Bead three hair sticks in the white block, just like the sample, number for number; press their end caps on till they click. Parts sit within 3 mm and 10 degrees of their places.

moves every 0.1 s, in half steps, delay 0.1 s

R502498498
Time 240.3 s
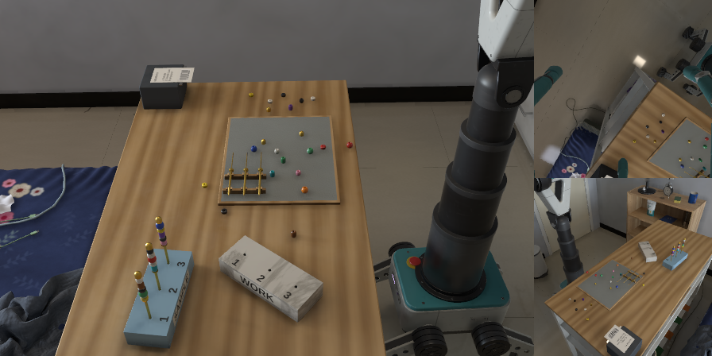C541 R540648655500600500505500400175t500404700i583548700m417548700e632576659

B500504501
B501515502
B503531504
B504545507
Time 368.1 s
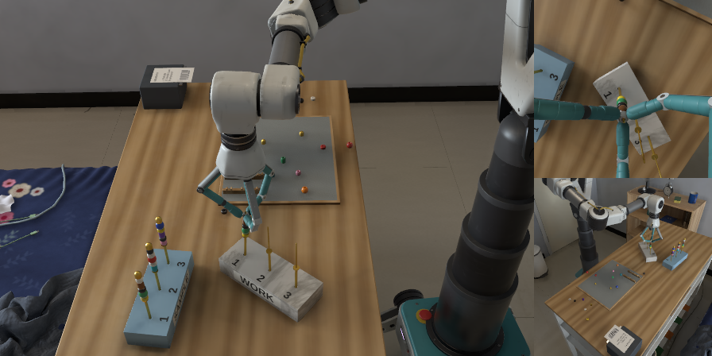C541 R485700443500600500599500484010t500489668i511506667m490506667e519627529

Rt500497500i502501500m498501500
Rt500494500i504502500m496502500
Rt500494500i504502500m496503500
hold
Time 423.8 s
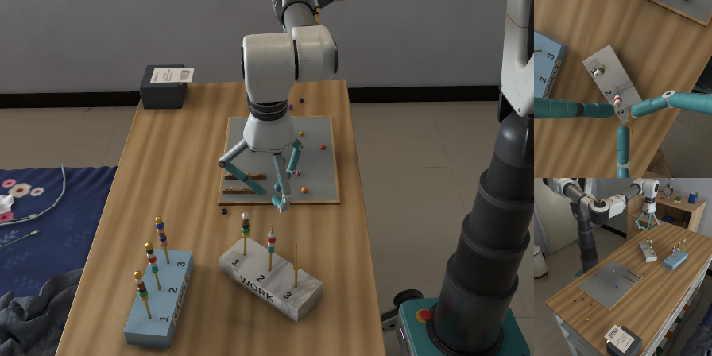C541 R498680443500600500599500484023t500482668i515509668m484510668e517618535

R519496628
R519498628
R519500628
R519498628e550488622
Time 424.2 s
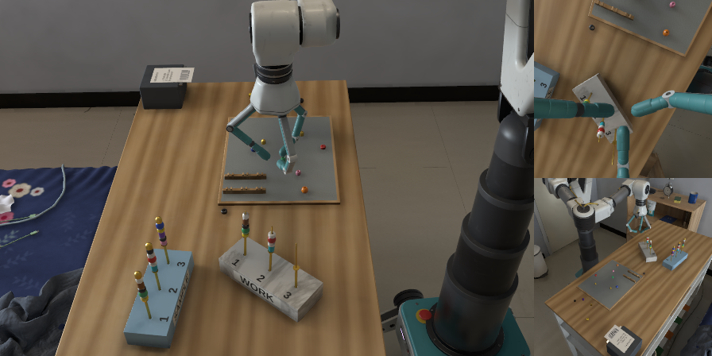C541 R501679465500600499599500484023t500482668i515509668m484510668e523618557

R519498628e556482618
R519496626
R519498626
R519498626
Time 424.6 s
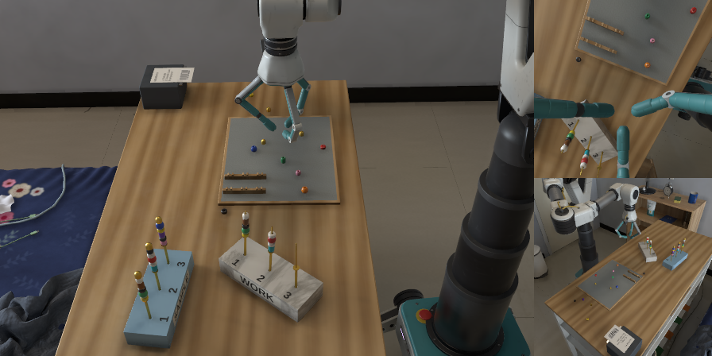C541 R504679488500600500599500484023t500482668i515509668m484510668e534615577

R519498628
R519502628
R519504628
R519512626
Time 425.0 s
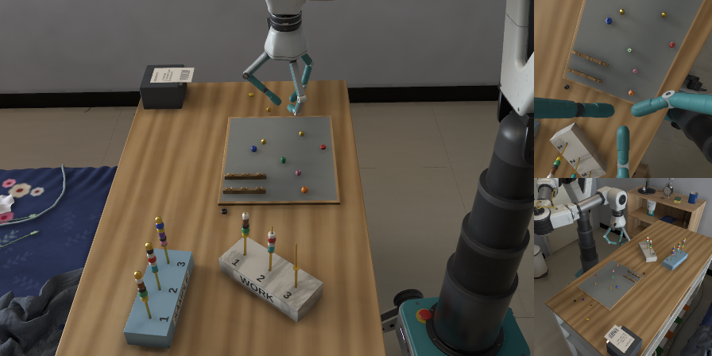C541 R506679510500600500599500484023t500482668i515509668m484510668e549612594

R519520626
R519530624
R518538622
R516544618
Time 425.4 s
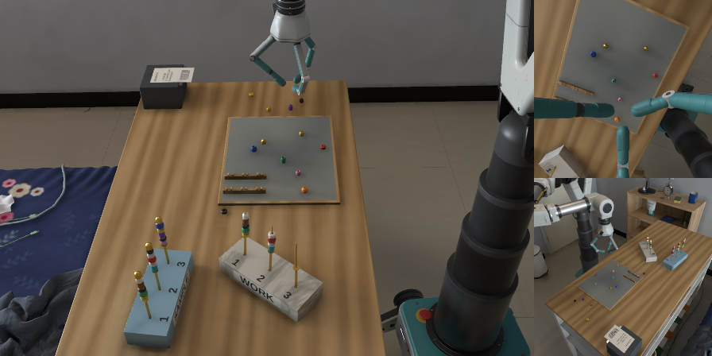C541 R509683533500600500599500484023t500482668i515509668m484510668e567607606

R516552614
R516558612
R516562612
R514562612
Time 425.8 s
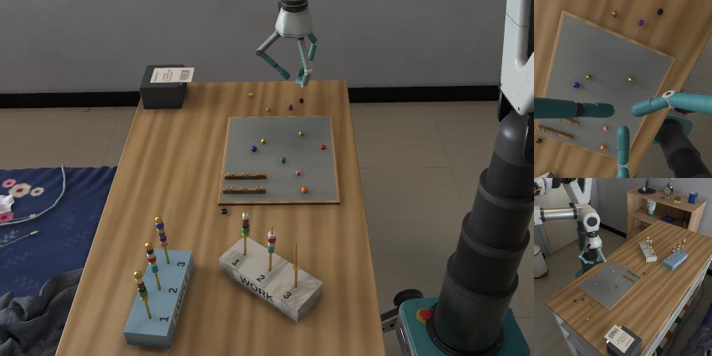C541 R512693553500600500599500484023t500482668i515509668m484509668e581603613

R516562612
R516562612
R516562610
R516566608
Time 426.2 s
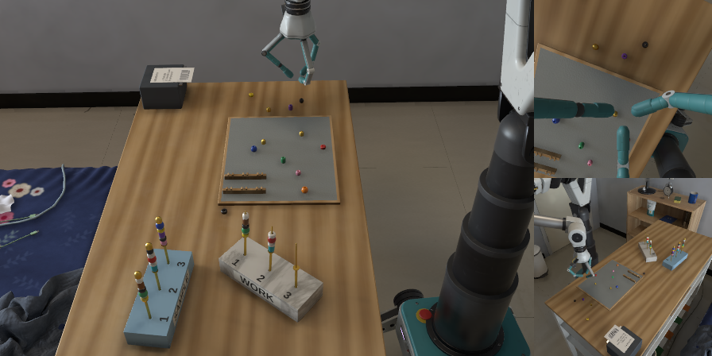C541 R514704573501600500599499484023t500482668i515509668m484509668e590600615

R514572602
R512582584
R510592558
R506588530
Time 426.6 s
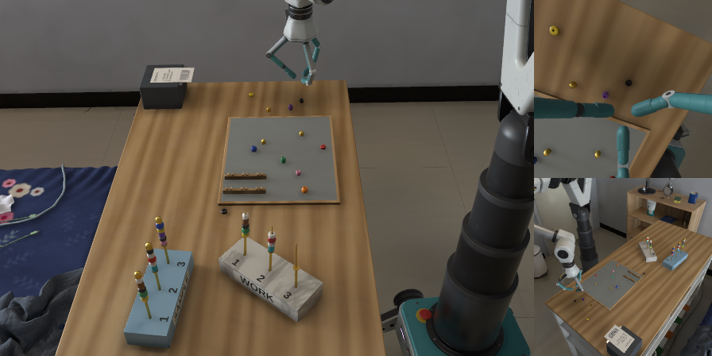C541 R516718590501600500599499484023t500482668i515509668m484509668e592600616

R502574512
R502548500
hold
hold
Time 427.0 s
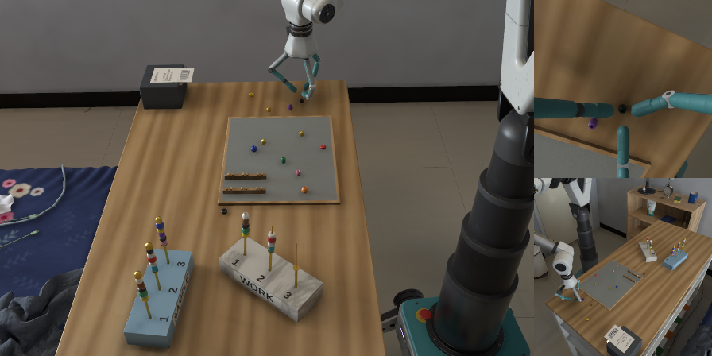C541 R517730592501600500599499484023t500482668i515509668m484509668e589604615

hold
R502500498
R504510496
R504520494
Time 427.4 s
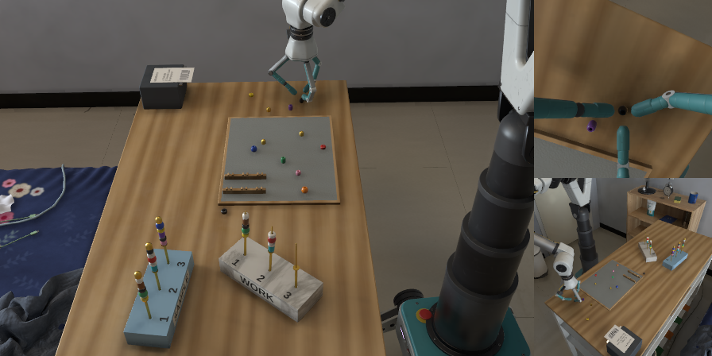C541 R517731592500600500599500484023t500482668i515509668m484509668e589605614

R504526494
R504526496
hold
R502506498
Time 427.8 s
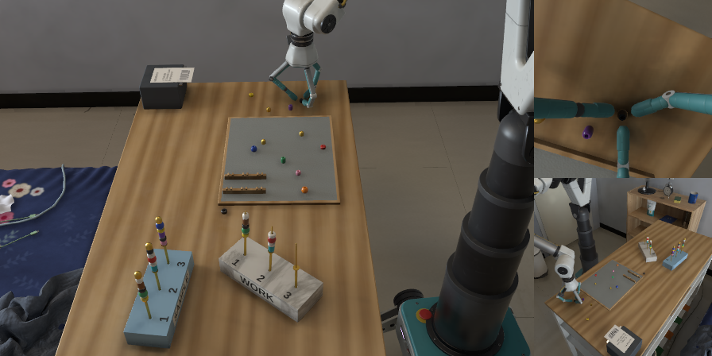C541 R517736592500600500599500484023t500482668i515509668m484510668e587607614

hold
hold
Rt500505500i495497500m505497500
hold
Rt500505500
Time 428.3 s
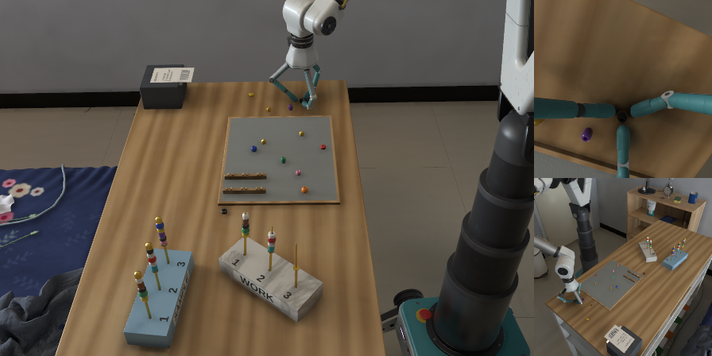C541 R517736592500600500599500484015t500486668i512507668m488507668e587607614

Rt500505500i495497500m505497500
Rt500505500i495497500
Rt500505500m505497500
R502498498t500502498i498499497m503498497
Ri497498497
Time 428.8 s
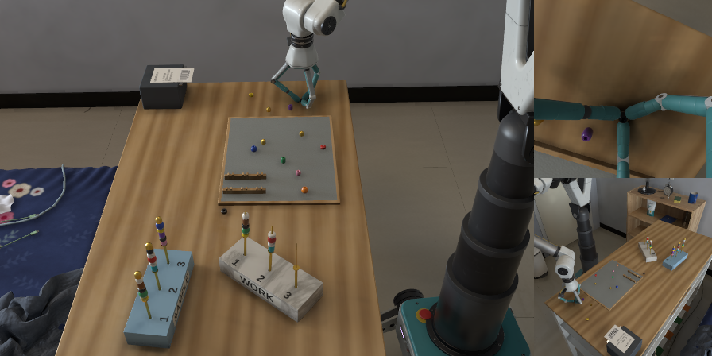C541 R517736592500600500599500484008t500490669i509505669m491506669e587607614

R502498498
R502494498
R502482488
R498464470
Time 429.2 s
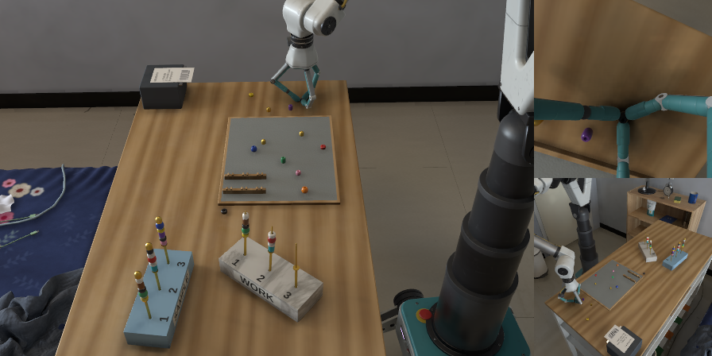C541 R517736592500600500599500484008t500490667i509505667m491505667e587607614

R494454438
R490452404e478502494
R490458380
R485460370
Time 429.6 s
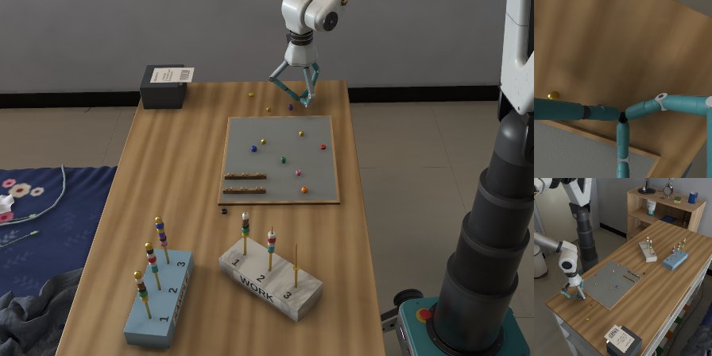C541 R516729581500600500599500484008t500490667i509505667m491505667e585607613

R487462368
R487462366
R487462366
R485462366
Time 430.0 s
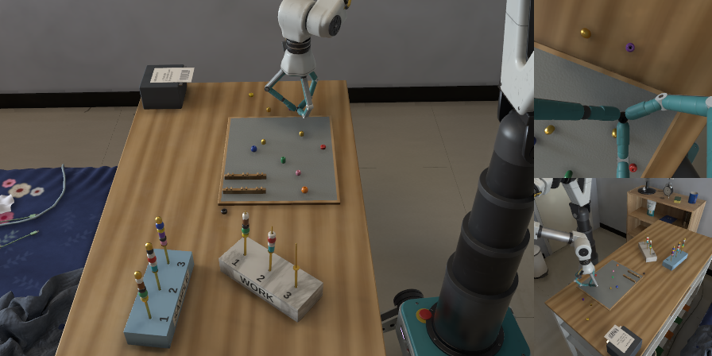C541 R513723558500600500599500484008t500490667i509505667m491505667e576612610

R485464366
R485464366e426532456
R485464368
R487462368500498498500
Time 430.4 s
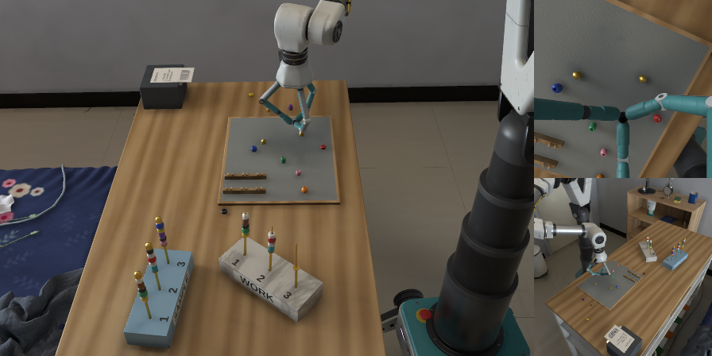C541 R510717535500600500599500484008t500490667i509505667m491505667e563619602

R487462368
R487462366
R485462366
R487464366
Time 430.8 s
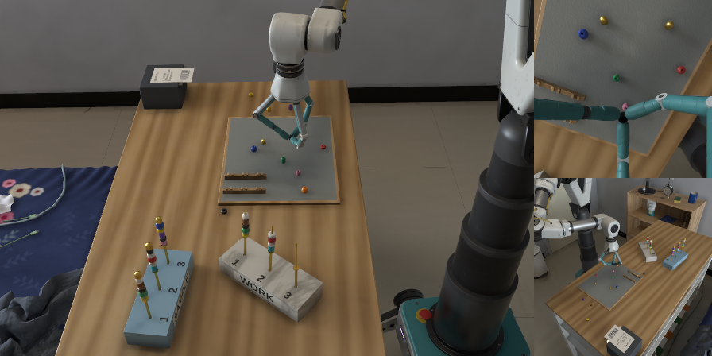C541 R507710512501600500599499485008t500490667i509505667m491505667e549625589

R487464368
R487464368
R485462368i497499498m502499499
R487462366e434502396
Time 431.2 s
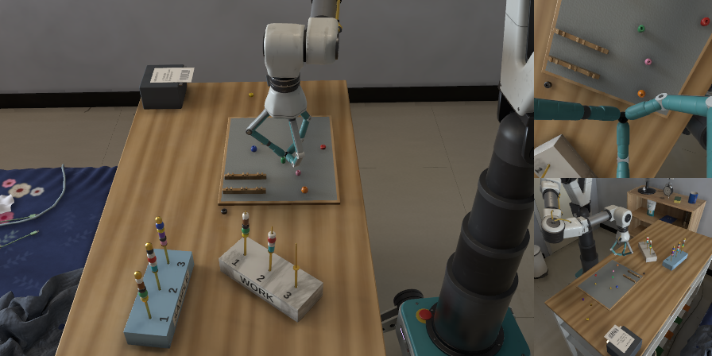C541 R505705490501600500599499485008t500490667i509505667m491505667e535628572

R487462366
R487462368
R487464368
R485462368
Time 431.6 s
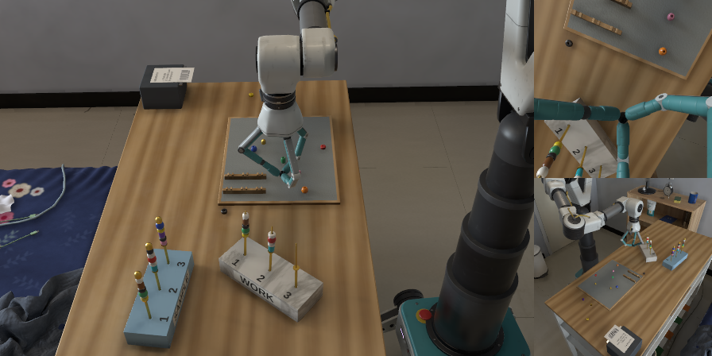C541 R502698467501600501599499485008t500490667i509505667m491506667e525628552

R487464370498500502500
R488464378
R492472392
R492478412
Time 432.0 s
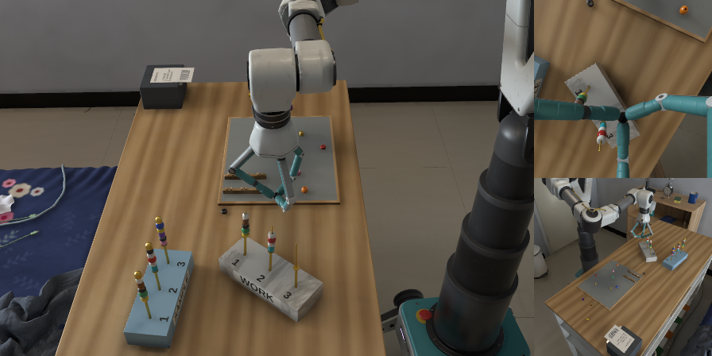C541 R499693445501600500599499485008t500490667i509505667m491506667e519626532

R496488434
R498498454
R500506470
hold
